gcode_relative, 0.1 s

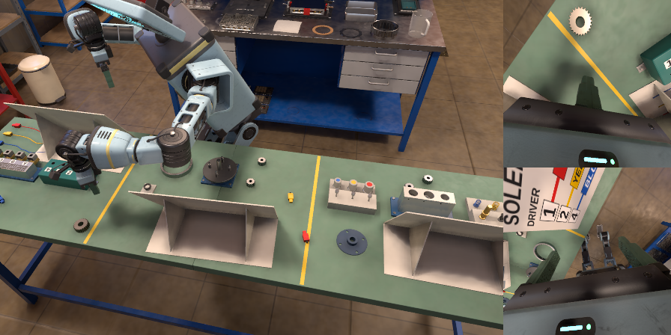R 366 6 308, 0 0 -100, 0 -100 0, 110. L 544 375 119, 0 1 -100, -7 -100 -1, 0. Base. Camera 412 1352 1055, -30 -63 -72, -89 46 -3

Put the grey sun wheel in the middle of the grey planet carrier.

T2 G91 G1 X4.5 Y1.3 Z-0.9 A0.0 B0.0 C0.3 S0.4
